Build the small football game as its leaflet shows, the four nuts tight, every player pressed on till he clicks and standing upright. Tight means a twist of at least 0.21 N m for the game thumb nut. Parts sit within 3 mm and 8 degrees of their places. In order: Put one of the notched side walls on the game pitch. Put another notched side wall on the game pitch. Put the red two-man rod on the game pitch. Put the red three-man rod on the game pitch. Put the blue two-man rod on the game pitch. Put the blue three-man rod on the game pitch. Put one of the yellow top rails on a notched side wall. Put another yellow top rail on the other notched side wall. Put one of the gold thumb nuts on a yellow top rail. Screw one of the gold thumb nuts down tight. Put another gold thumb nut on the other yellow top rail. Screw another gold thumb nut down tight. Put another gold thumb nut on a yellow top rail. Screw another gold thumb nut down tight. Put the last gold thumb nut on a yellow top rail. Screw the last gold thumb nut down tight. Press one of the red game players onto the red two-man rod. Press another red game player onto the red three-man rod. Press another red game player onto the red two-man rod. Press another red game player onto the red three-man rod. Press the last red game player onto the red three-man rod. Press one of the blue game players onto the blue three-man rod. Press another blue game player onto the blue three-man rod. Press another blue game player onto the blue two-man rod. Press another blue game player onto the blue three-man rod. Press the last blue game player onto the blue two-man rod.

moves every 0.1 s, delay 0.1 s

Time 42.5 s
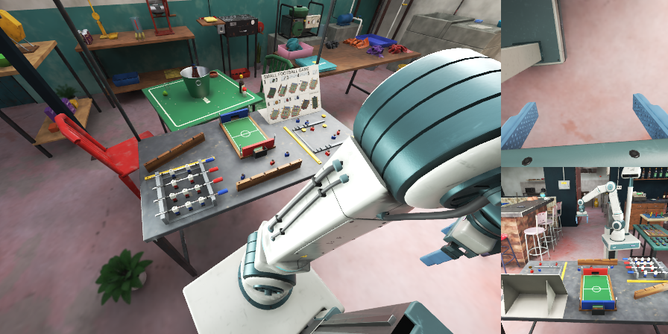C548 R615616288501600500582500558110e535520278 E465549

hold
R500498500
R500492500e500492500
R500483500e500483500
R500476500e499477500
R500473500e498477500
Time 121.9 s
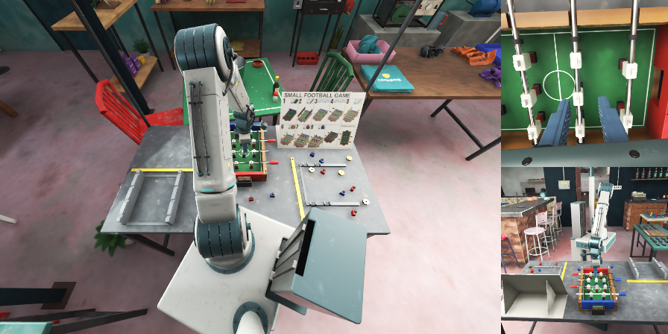C556 R492673395501600501512501401032e476542346 E433556

R543497449500471501503e545482476
R545500447500470500500e546485475
R545499447500469500500
R545499448499469500500
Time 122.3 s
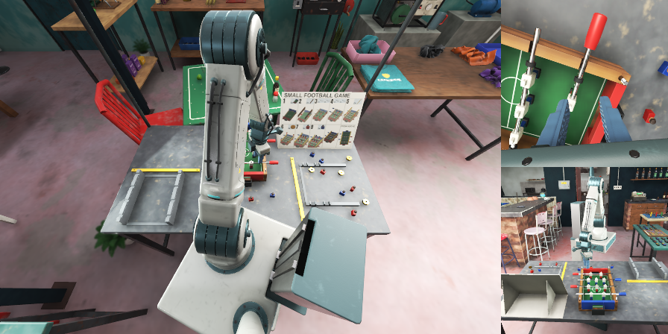C556 R509670376500600501548501412035e493534336 E433556

R545500448499469500500
R546501448500469500500
R546502448500470500500
R546509447500470500500
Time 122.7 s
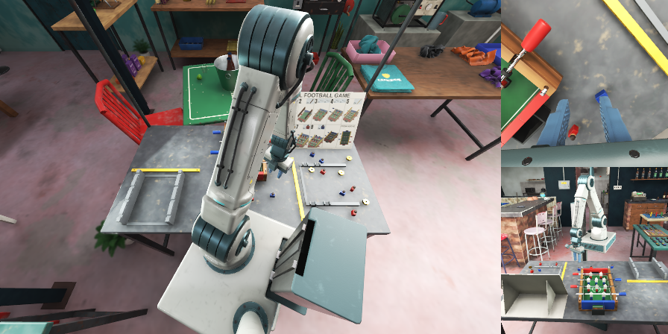C556 R528670355500600500581500441035e510530324 E433556

R545518448500469499500
R544530449500470499500
R541537453500472500500
R532533464500479500500
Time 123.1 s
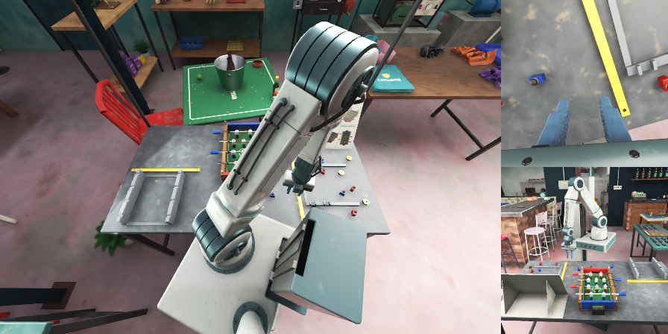C556 R547677334500600501598500480035e528534313 E433556

R521522476500486499500
R510510489500493499500
R503504496
hold
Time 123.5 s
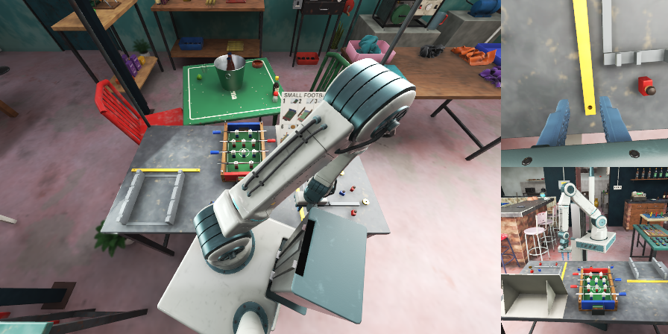C556 R556687322500600501600500503035e542542309 E433556

hold
hold
hold
R502518502
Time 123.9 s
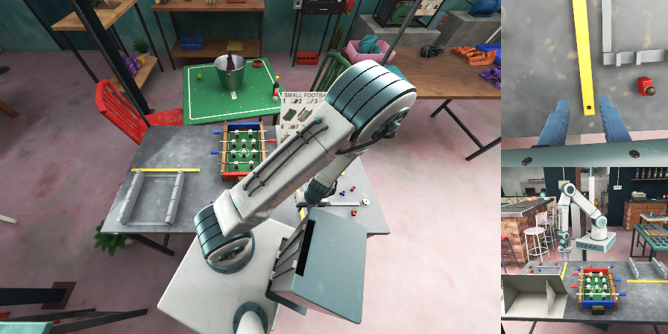C556 R557687322500600501600500503035e542542309 E433556

R503534503
R503535502
R501522501
R500509499
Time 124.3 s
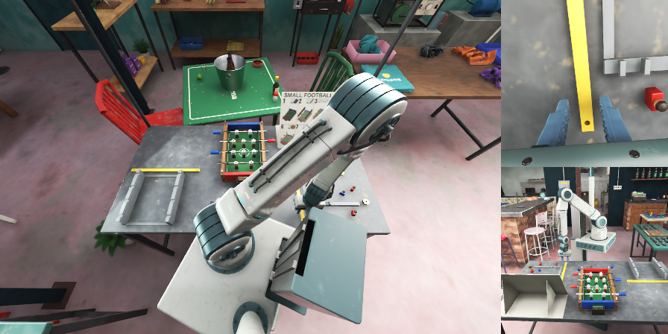C556 R557697323500600501600500503035e547551314 E433556

hold
hold
R499500500500500500473
hold
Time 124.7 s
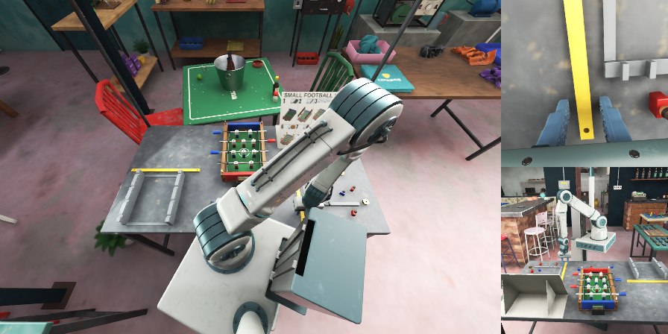C556 R557700323500600501600500503035e548553316 E433556

hold
hold
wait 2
R500493500
R500485500
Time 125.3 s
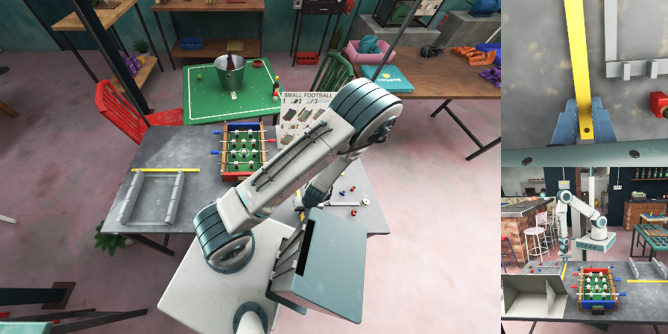C556 R557700323500600501600500503015e548553317 E433556

R500472500
R500461500
R501454500
R500452500
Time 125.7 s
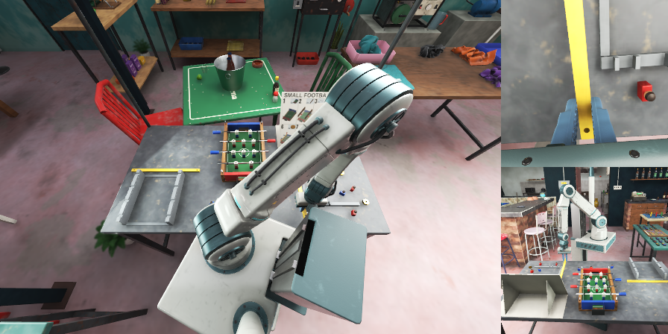C556 R557687323501600500600499503015e543544311 E433556

R500451500
R499451501
R493451508
R486453518500499500500
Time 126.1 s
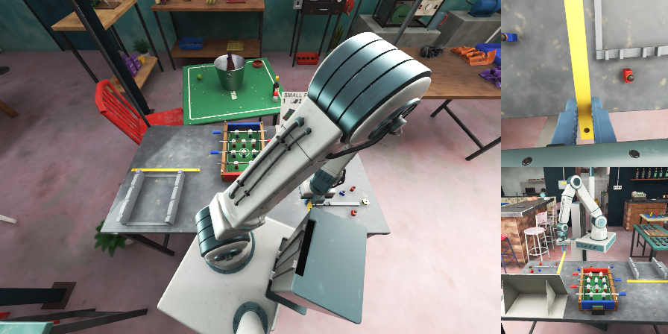C556 R557667323501600501600499502015e531530298 E433556

R476459534e462481496
R467467546e468487505
R462480553e478494514
R459491555
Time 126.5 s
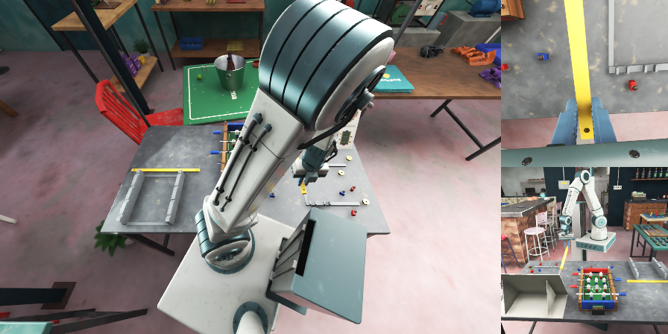C556 R546651338501600500600499503015e515522295 E433556

R459500555
R460507556
R461519555
R463531551
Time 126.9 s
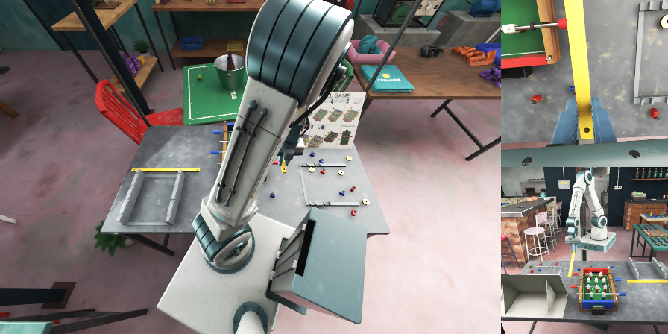C556 R530652361501600500600499503015e511523306 E433556

R470540540
R480542527
R490533513
R498522504e506513517
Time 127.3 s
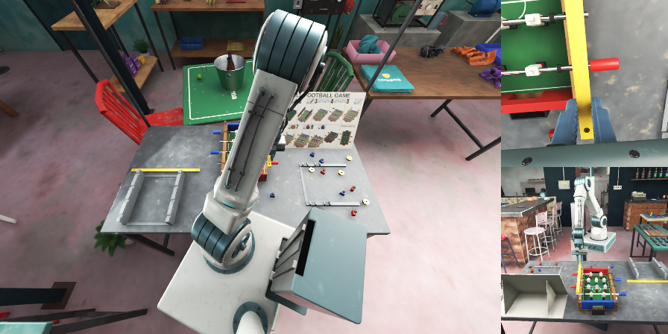C556 R518668375500600500600500503015e513533326 E433556

R500510500e505506506
hold
hold
hold
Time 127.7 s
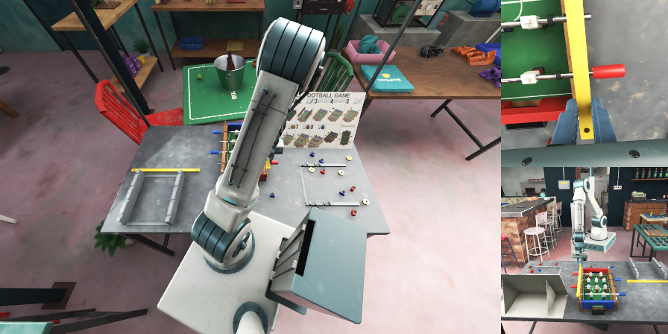C556 R518672375500600501600500503015e514537331 E433556

hold
R498502500
R495504499499500500500
R493506499
R494506499
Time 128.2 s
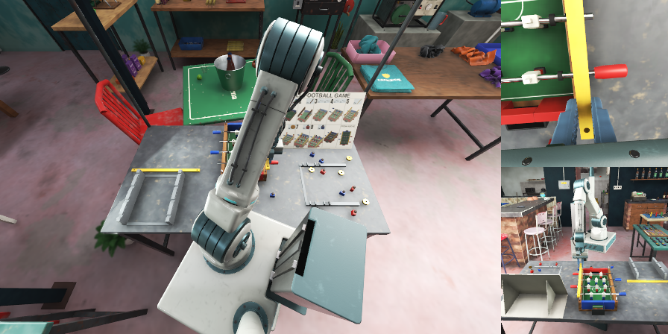C556 R517673375500600500600500503015e514537331 E433556

R497506499
R499506500
R500505500500501500500
R500503501
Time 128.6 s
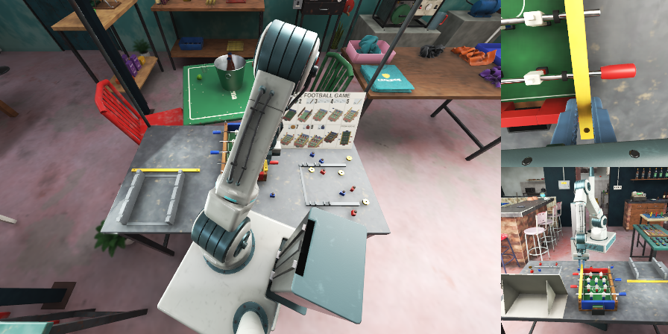C556 R516675375500600500600500503015e513538334 E433556

R500502500500500500500
R500502500500499500500
R500503500
R500502500500500500500
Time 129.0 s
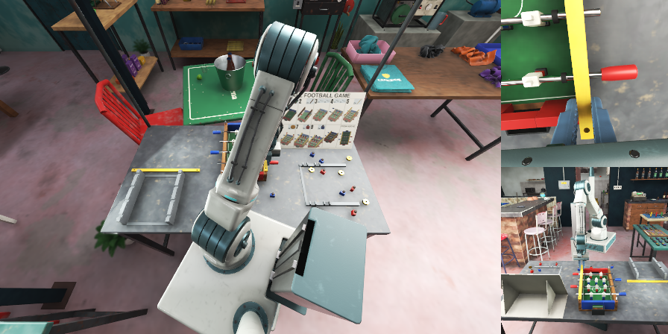C556 R516676375500600499600500503015e513539335 E433556

hold
hold
R500504500
R500509500501500500500
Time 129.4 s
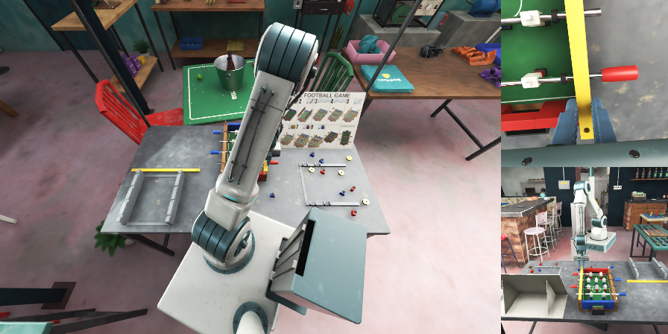C556 R516677375500600499600500503015e513540335 E433556

R500511500
R500510500501500500513
R499506499
hold
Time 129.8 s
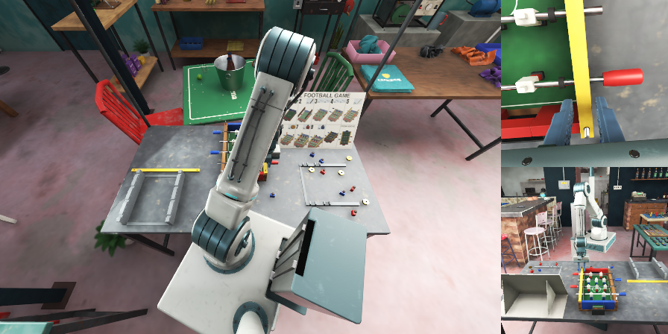C556 R516681375500600500600500503028e514542338 E433556

R500500500
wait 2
R500493500
R498485500500499500500
R490475500500495500500
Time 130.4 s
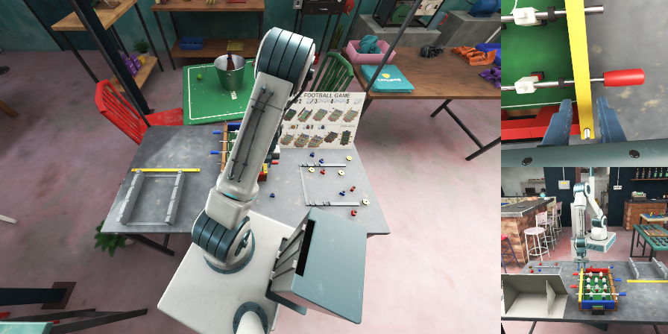C556 R516681375500600500600500503028e513542338 E433556

R477470501500490500500
R459475503500481500500
R443485503500473500500
R434494503499468500500e474496506
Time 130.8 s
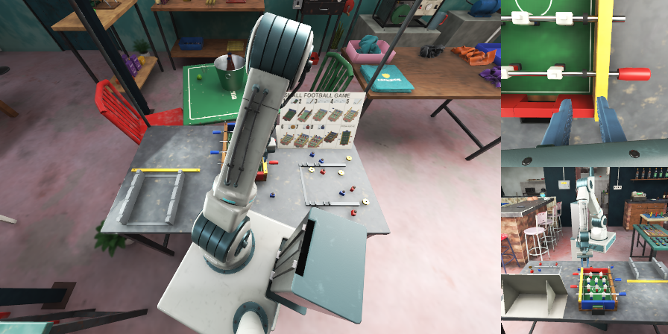C556 R507670376500600501599500517028e508535332 E433556

R431498504500467500506e474500510
R431500503500467500500e474503513
R430500504500467500500
R430501504500467500500
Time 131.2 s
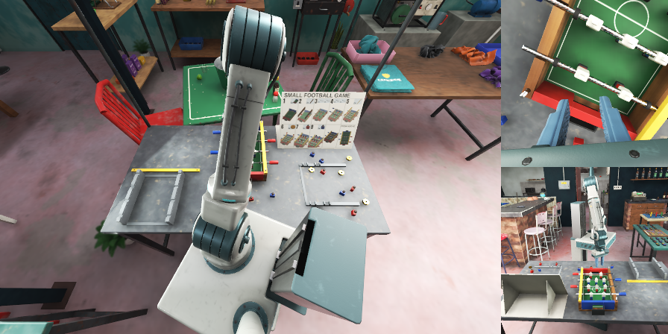C556 R479669377501600501581499559034e497534335 E433556

R430503504500467501500
R431512504500467501500
R431522505500467501500
R432534504500468500500e462536535
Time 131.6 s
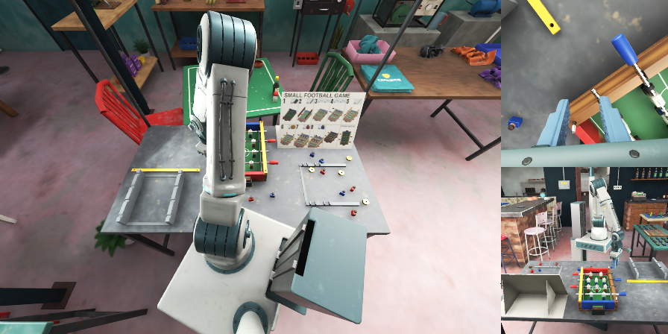C556 R451670379500600501546499589034e485538343 E433556

R437539504500470500500
R452534502500477501500
R469523502501485501500
R486511501501493501500
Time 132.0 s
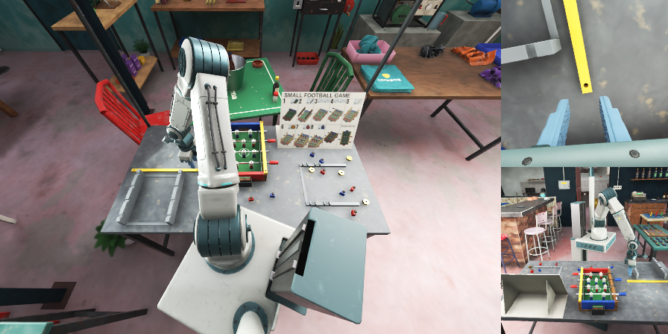C556 R426685379500600500506500600034e471553355 E433556

hold
hold
hold
hold
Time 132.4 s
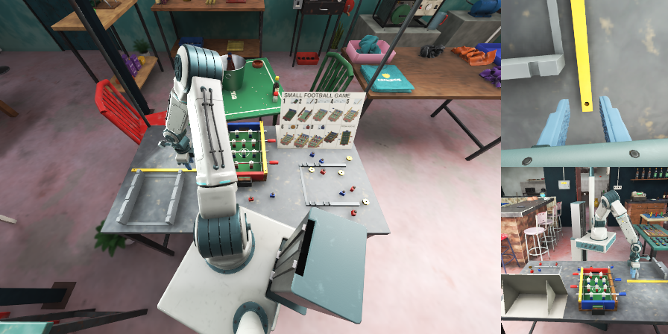C556 R422687380499600501500499600034e467556357 E433556

R495518501
R491535502
R492536502
R497521501
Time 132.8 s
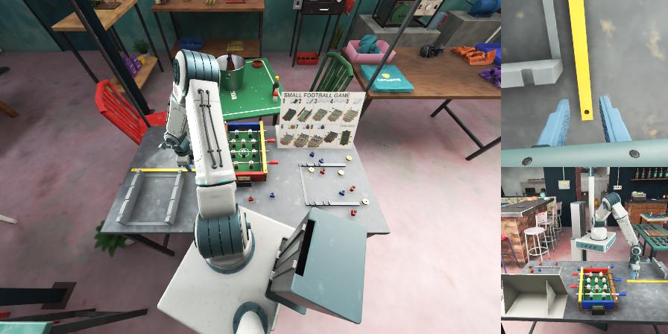C556 R420694380499600500500500600034e463561359 E433556

R501508499
hold
hold
R500500500500500500473
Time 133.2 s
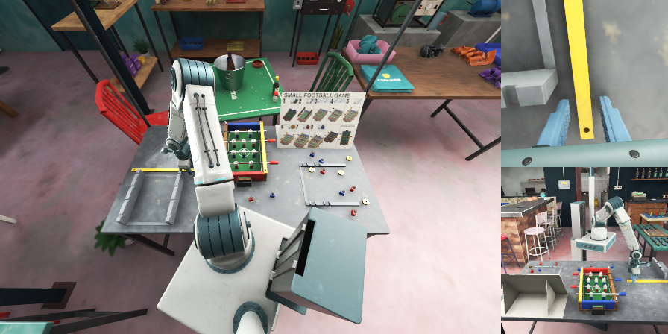C556 R420700380499600501500499600034e461565361 E433556

hold
hold
hold
hold
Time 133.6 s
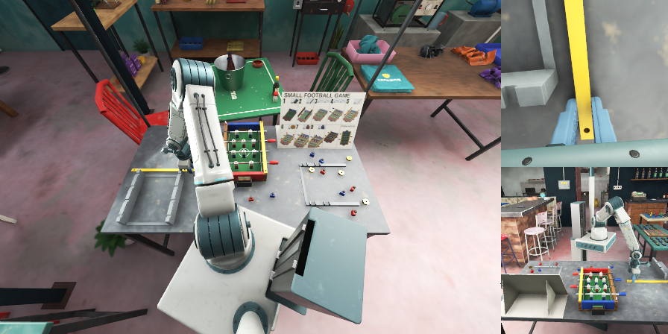C556 R420700380499600501500499600015e461565361 E433556

hold
R500494500
R500487500
R500474500
R503464500500502500500
R511457499500509500500e523469484
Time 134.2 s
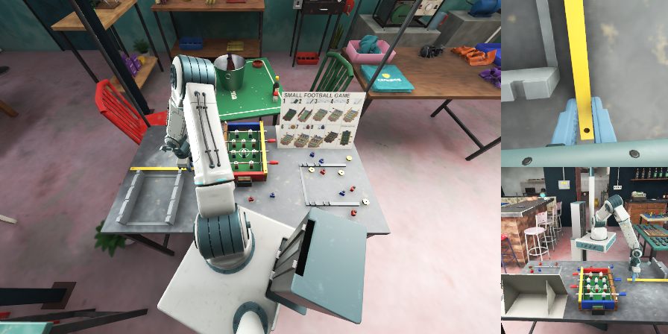C556 R420695380500600501500499600015e463561359 E433556

R522455497500519500500
R537457495499531500500
R547461493499540500500
R554472493499545500500
